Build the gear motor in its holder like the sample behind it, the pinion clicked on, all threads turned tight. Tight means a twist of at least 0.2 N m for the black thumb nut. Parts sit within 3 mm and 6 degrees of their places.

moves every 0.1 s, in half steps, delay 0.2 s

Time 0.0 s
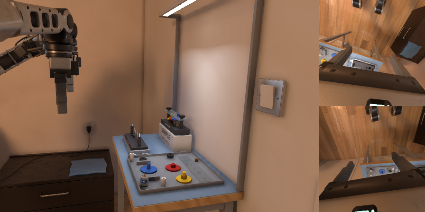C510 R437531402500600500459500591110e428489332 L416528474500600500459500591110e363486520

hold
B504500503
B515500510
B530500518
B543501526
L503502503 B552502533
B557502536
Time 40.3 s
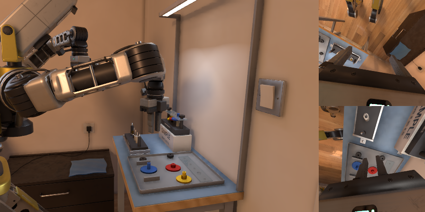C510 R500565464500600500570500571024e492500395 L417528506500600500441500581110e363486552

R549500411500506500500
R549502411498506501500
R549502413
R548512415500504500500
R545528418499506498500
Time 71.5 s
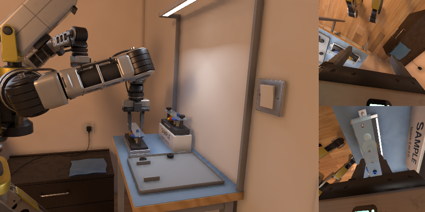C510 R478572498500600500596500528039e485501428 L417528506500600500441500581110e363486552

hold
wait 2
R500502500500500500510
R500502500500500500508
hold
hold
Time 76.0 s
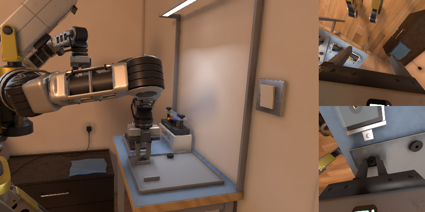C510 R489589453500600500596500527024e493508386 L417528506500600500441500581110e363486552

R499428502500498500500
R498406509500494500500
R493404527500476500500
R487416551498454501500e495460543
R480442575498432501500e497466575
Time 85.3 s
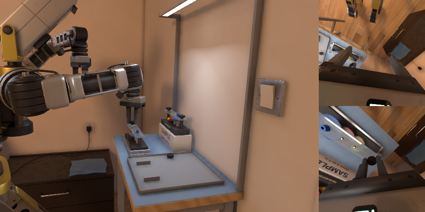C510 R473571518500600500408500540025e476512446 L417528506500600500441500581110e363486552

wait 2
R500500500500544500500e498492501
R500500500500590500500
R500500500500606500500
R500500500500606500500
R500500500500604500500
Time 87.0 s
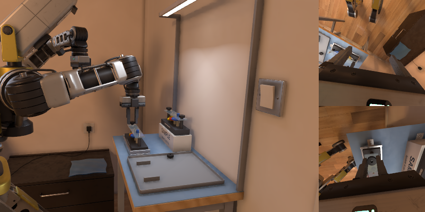C510 R473571518500600500596500528025e474506447 L417528506500600500441500581110e363486552

R500500500500606500500
R500500500500606500500
R500500500500606500500
R500500500500604500500e490484503
R500500500500604500500
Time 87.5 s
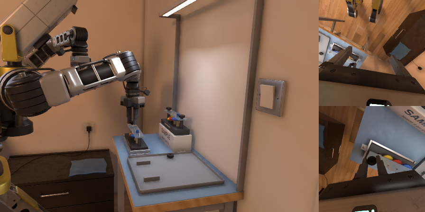C510 R473571518500600500575500434025e473503447 L417528506500600500441500581110e363486552

R500500500500606500500
R500500500500606500500
R500500500500606500500
R500502500500606500500
R500502500500606500500
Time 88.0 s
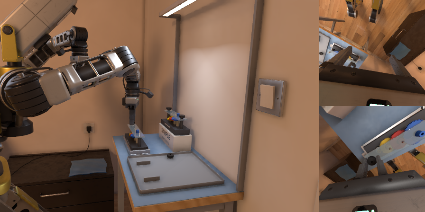C510 R473571518500600500485500401025e471500448 L417528506500600500441500581110e363486552

R500502500500598500510
R500502500500560500508
R500500500500522500500
hold
R500500500500492500500
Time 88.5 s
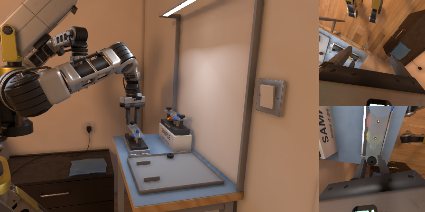C510 R473572518500600500420500440033e468497449 L417528506500600500441500581110e363486552

R500500500500454500500
R502500499500414500500e506506498
R502500499500398500500
R500500500500394500500
R500500500500394500500
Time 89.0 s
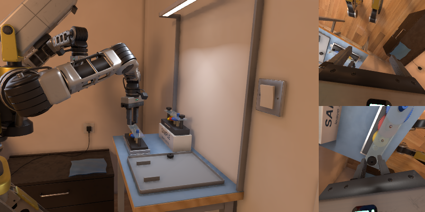C510 R473571518500600500452500412033e469497449 L417528506500600500441500581110e363486552

R500500500500394500500
R500500500500394500500
R500500500500394500500
R500500500500396500500
R500500500500396500500
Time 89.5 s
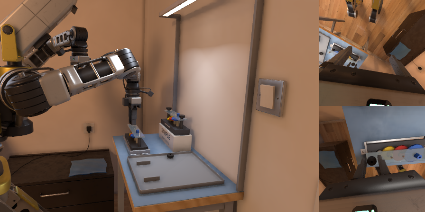C510 R473571518500600500549500413033e472501448 L417528506500600500441500581110e363486552

R500500500500394500500
R500500500501394502500
R500500500501394502500
R500500500500394500500e502506499
R500500500502394499500
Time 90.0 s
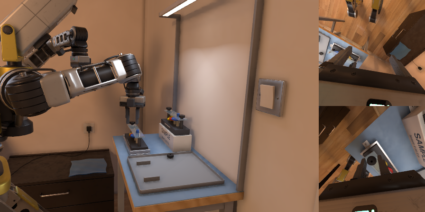C510 R473571518500600500600500495033e474505447 L417528506500600500441500581110e363486552

R498498501500394500500
R500500500500396500500
R501500502500394500500
R500500500500394500500
R500500500500394500500
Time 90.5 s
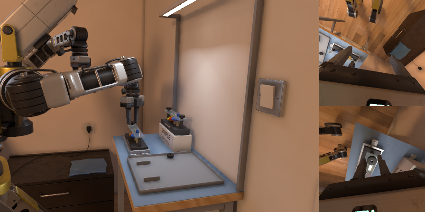C510 R473571518500600500558500581033e475508446 L417528506500600500441500581110e363486552

R500500500500394500500
R500500500500394500500
R500500500500396500500e500502500
R500500500500396500500
R500500500500394500500
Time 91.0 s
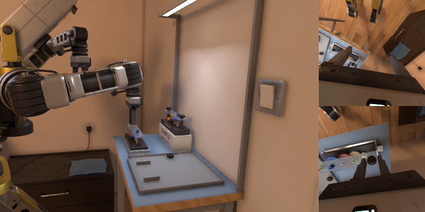C510 R473571518500600500462500592033e476511446 L417528506500600500441500581110e363486552

R500500500500400500500
R500500500500438500500
hold
hold
R500500500500500500467
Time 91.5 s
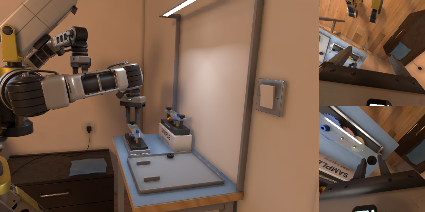C510 R473571518500600500408500539033e476512446 L417528506500600500441500581110e363486552

hold
hold
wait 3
R500500500500546500500
R500500500500590500500
R500500500500604500500
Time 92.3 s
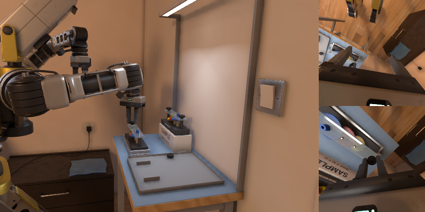C510 R473571518500600500408500539025e476512446 L417528506500600500441500581110e363486552

R500500500500606500500
R500500500500606500500e497488503
R500500500500606500500
R500500500500606500500
R500500500500606500500
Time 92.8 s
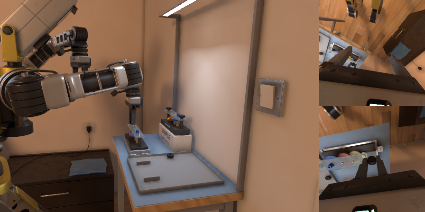C510 R473571518500600500477500597025e476510446 L417528506500600500441500581110e363486552

R500500500500606500500
R500500500500606500500
R500500500500606500500e493486506
R500500500500606500500
R500500500500606500500
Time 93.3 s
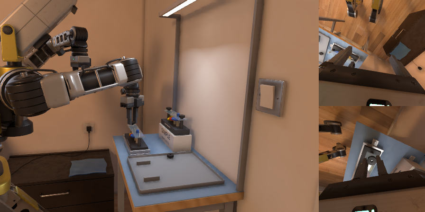C510 R473571518500600500570500571025e475508446 L417528506500600500441500581110e363486552

R500500500500606500500
R500502500500606500500
R500502500500606500500
R500502500500606500500
R500502500500606500500e490482503
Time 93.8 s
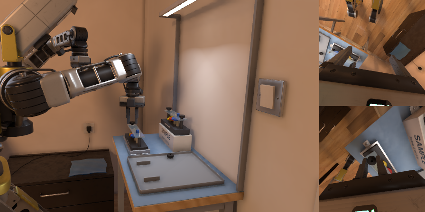C510 R473571518500600500598500478025e474505447 L417528506500600500441500581110e363486552

R500502500500606500500
R500502500500606500500
R502502499500606500500
R502502499500606500500
R502502499500606500500
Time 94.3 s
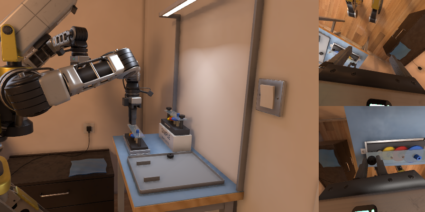C510 R473571518500600500534500406025e471501448 L417528506500600500441500581110e363486552

R502502499500604500500
R502502499500604500500
R502502499500600500500
R502502499500562500500
R502502499499522498500
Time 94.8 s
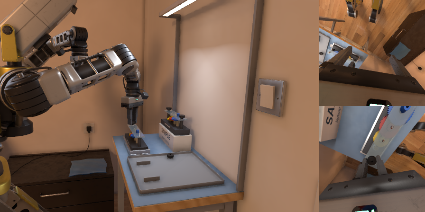C510 R473571518500600500439500421025e469498449 L417528506500600500441500581110e363486552

hold
hold
R502502499500498500510
R502502499500498500508
hold
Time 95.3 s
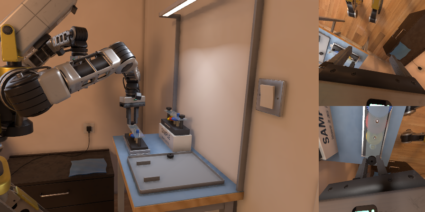C510 R473571518500600500419500441025e468497449 L417528506500600500441500581110e363486552

hold
R498498501500492500500
R498498501500454500500
R500500500500416500500
R500502500500398500500
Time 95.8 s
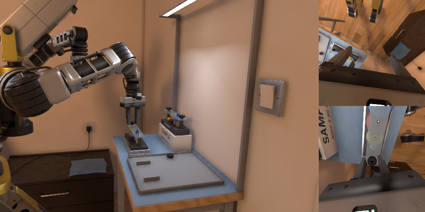C510 R473571518500600500421500439033e469497449 L417528506500600500441500581110e363486552

R500500500500394500500
R500500500500394500500e505508497
R500500500500394500500
R500500500500394500500
R500500500500396500500
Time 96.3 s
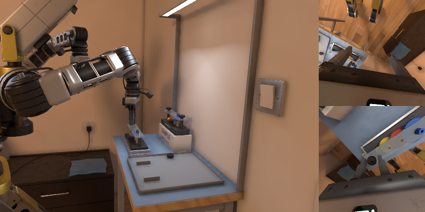C510 R473572518500600500500500400033e471500448 L417528506500600500441500581110e363486552

R500500500500396500500
R500500500500394500500
R500500500500394500500
R500500500501394502500
R500500500501394502500
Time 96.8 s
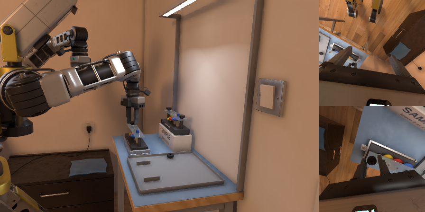C510 R473571518500600500585500447033e473504447 L417528506500600500441500581110e363486552

R501500502500396500500
R500500500500396500500e502504499
R500500500500394500500
R500502500502394499500
R500502500500394500500
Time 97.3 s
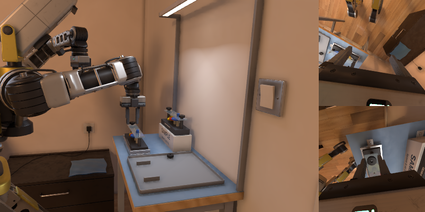C510 R473571518500600500591500543033e474507447 L417528506500600500441500581110e363486552

R500500500500394500500
R498498501500394500500
R500500500500394500500
R500500500500394500500
R502500499500396500500
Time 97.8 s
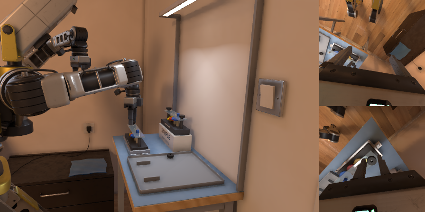C510 R473571518500600500512500599033e476510446 L417528506500600500441500581110e363486552

R500500500500396500500
R500502500500394500500
R500500500500402500500
R500500500500440500500
R500500500500478500500
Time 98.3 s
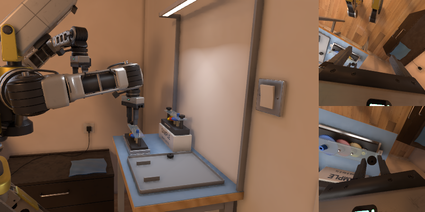C510 R473572518500600500423500563033e476512446 L417528506500600500441500581110e363486552

hold
R500500500500500500467
hold
hold
hold
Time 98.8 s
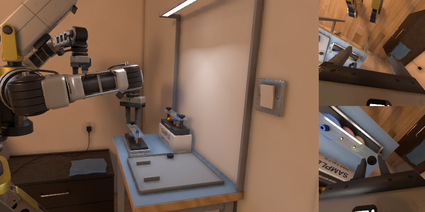C510 R473571518500600500408500540028e476513446 L417528506500600500441500581110e363486552

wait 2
R500500500500546500500e497488503
R500500500500590500500
R500500500500604500500
R500500500498606501500
R500500500498606501500
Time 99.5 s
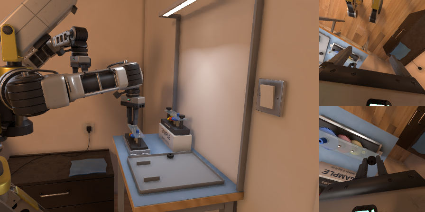C510 R473571518500600500427500568025e476511446 L417528506500600500441500581110e363486552

R500500500500606500500
R500500500499606498500
R500500500500606500500
R500500500500604500500
R500500500500604500500
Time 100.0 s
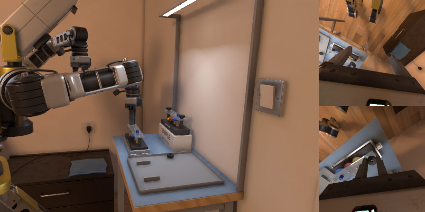C510 R473572518500600500518500598025e475509446 L417528506500600500441500581110e363486552

R500500500500606500500e495486503
R500500500500606500500
R500500500500606500500
R500500500500606500500
R500500500500606500500
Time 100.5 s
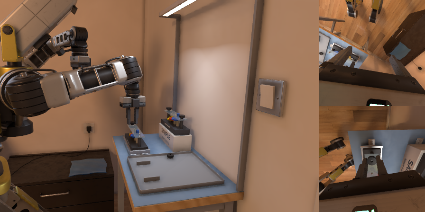C510 R473572518500600500593500538025e475507446 L417528506500600500441500581110e363486552

R500500500500606500500
R500500500500606500500
R500500500500606500500e491484504
R500502500500606500500
R502502499500606500500
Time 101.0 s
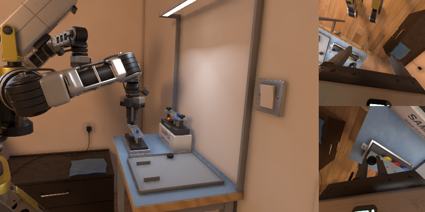C510 R473572518500600500581500442025e473504447 L417528506500600500441500581110e363486552

R502502499500606500500
R502502499500606500500
R500500500500606500500
R500500500500606500500
R500500500500608500500e485482506
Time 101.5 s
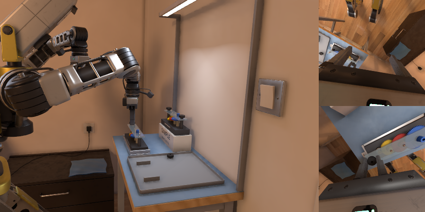C510 R473572518500600500495500400025e471500448 L417528506500600500441500581110e363486552

R500500500500602500500
R500500500500564500500
hold
hold
hold
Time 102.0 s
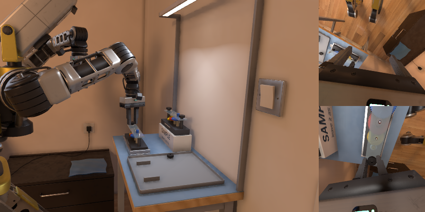C510 R473572518500600500421500439025e468497449 L417528506500600500441500581110e363486552

R500500500500502500510
R500500500500502500508
hold
hold
hold
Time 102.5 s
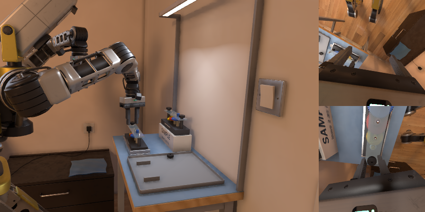C510 R473572518500600500419500441033e468497449 L417528506500600500441500581110e363486552

hold
R501484498500496500500
R506470492500486500505
R519468477500464500500
R531476461500440500500
R541486450501424502500
R545496445501414502500
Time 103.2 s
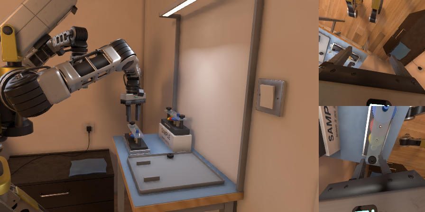C510 R475567516500600500428500430038e470494446 L417528506500600500441500581110e363486552

R547500442500410500500
R547500442499410498500
R547500442500410500500
R545500443498410501500
R544500441498410501500e525506446
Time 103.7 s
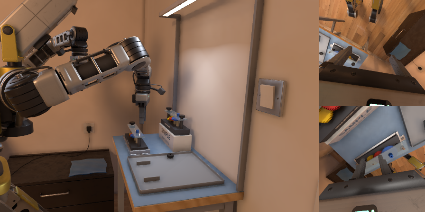C510 R487565500500600501500501400038e481494430 L417528506500600500441500581110e363486552

R547500442500410500500
R547500442500410500500
R546502440500410500500
R547502442500410500500
R545506443500408500500
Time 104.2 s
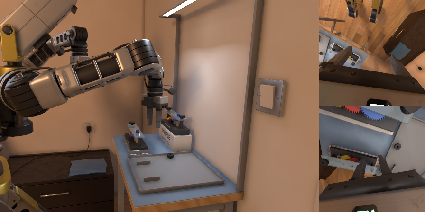C510 R499565484500600500576500435038e489497414 L417528506500600500441500581110e363486552

R545522443500410500500e511518454
R544540445500414500500
R534564458500432500500
R523580471500454500500
R512570484499476498500
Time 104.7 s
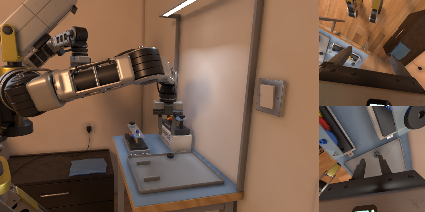C510 R512570468500600500599500514038e492503400 L417528506500600500441500581110e363486552

R505546495499492498500
R500522500
hold
hold
hold
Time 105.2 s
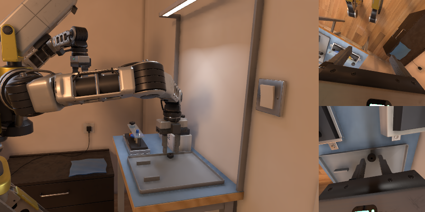C510 R515585464500600500594500535038e494511398 L417528506500600500441500581110e363486552

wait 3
R500508500
R500518500
R500522500
R500518500
R500510500
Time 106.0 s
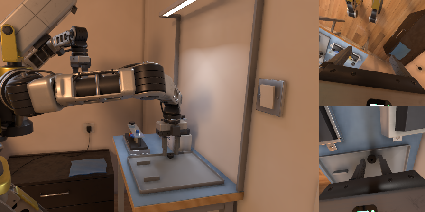C510 R515587464500600500594500535038e494511399 L417528506500600500441500581110e363486552

hold
hold
R500500500500500500462
hold
hold
hold
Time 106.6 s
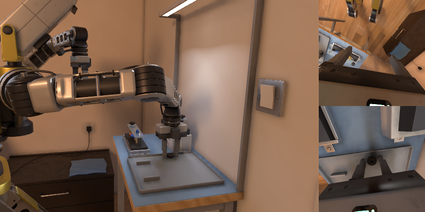C510 R515589464500600500594500535033e494513399 L417528506500600500441500581110e363486552

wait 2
R500484500
R500466500
R500440500
R496420501500496500500
R485410506500488500500e490456494
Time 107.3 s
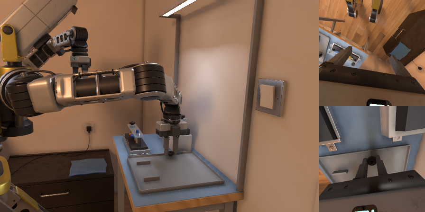C510 R515586464500600500594500535024e494511398 L417528506500600500441500581110e363486552

R472414511500476500500
R449432520498454501500
R431454528499438502500
R424476532501432502500
R423492530500432500500
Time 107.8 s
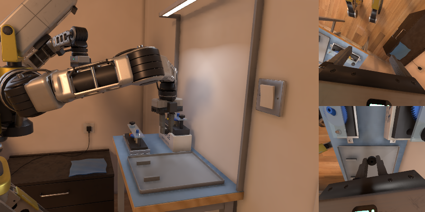C510 R509564467501600500585499553024e492501397 L417528506500600500441500581110e363486552

R427504529500436500500e497492528
R433508528500440500500
R450512521500454500500
R468516512501472502500
R485512506501488502500
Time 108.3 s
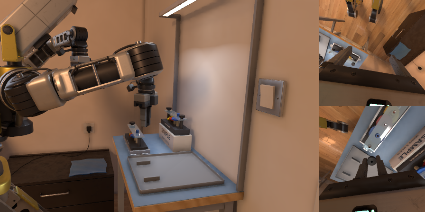C510 R488562475501600500537500593024e491499404 L417528506500600500441500581110e363486552

hold
R500500500500500500500
hold
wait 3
R500512500
R500526500
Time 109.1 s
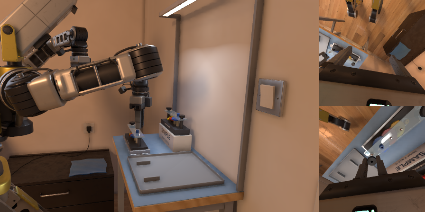C510 R484564477500600500525500597024e491500406 L417528506500600500441500581110e363486552

R500528500
R500524500
R500518500
R500514500
R500510500
